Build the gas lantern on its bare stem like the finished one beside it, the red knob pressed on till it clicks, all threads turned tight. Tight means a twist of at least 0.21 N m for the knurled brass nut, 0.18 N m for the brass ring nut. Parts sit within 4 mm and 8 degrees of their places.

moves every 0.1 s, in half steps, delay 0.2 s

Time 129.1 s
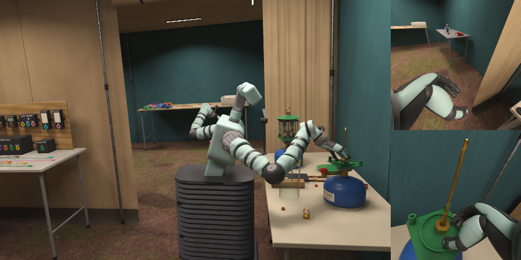C510 R660605583543588520550495414032t513516605i518561605m504561605e577608562 L547600841560574469476481405030t513482604i518439605m503440605e489604777

R514500534t503507500
R481498525
R454496508t501502500
R445496484
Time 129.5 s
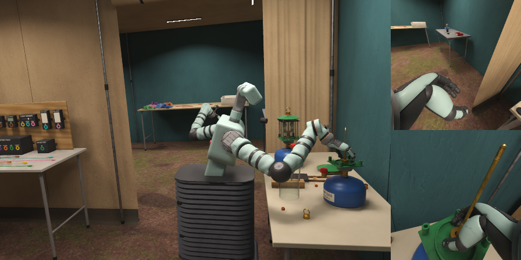C510 R665606589543588520550495414034t512516605i518562605m504562605e582608564 L547600841560574469476481405030t513482604i518439605m503440605e489604777

R453496472m499492499
R481494469i499491500e477508492
R514496475m500499500
R544500494t500499500i500499500
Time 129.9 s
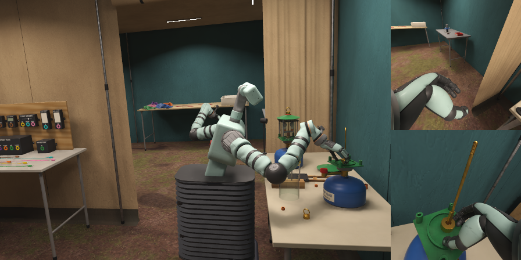C510 R656605585544588520550495414033t513517605i518564605m503562605e574608560 L547600841560574469475481405030t513482604i518439605m503440605e489604777

R548500513
R527498525
R507500524t503506500i500501500
R487498509t502505500
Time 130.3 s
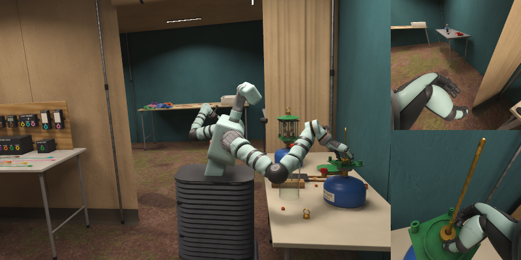C510 R664605585543588520550495414038t511511605i518561605m504562605e581609564 L547600842560574469476481405030t513482604i518439605m503440605e489604777

R478496496t501502500
R484494494
hold
hold
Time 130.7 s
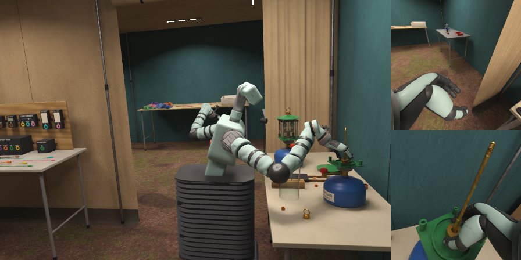C510 R662605587543588520550495414033t513517605i518562605m504562605e579609563 L547600841560574469475481405030t513482604i518439605m503440605e489604777

hold
R497498500t499500500
R501498502
R512496506
